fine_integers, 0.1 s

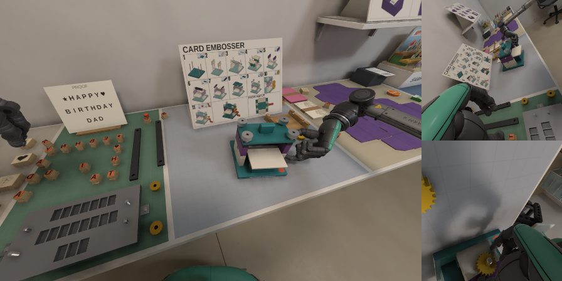R 488 -237 61, 8 98 -21, -79 -6 -62, 31, tips 15 15 125, 15 78 126, 6 44 72, -10 41 62, -22 39 56. L 329 303 243, 8 -12 -99, -58 80 -15, 33, tips 16 -23 124, 23 -71 126, 6 -70 125, -10 -40 66, -21 -39 60. Base. Head 0 32. Camera 198 0 388, 69 0 -72, 0 -100 0
48754,-23694,6063,-16028,8514,5773,3082,1499,1493,12497,1482,7781,12556,643,4368,7241,-967,4051,6157,-2180,3925,5607,32891,30273,24278,-9501,29468,-2230,3277,1551,-2281,12436,2341,-7089,12566,626,-7026,12534,-988,-4019,6578,-2140,-3924,5974,0,0,0,-14,5528

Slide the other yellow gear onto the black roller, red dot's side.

48772,-24394,6227,-16028,8514,5774,3036,1520,1542,12500,1490,7716,12551,643,4324,7391,-969,4050,6354,-2080,3925,5807,32893,30274,24287,-9500,29469,-2230,3280,1547,-2284,12489,2419,-7120,12591,555,-7031,12557,-994,-3982,6608,-2120,-3924,5986,-9,17,0,7,5529
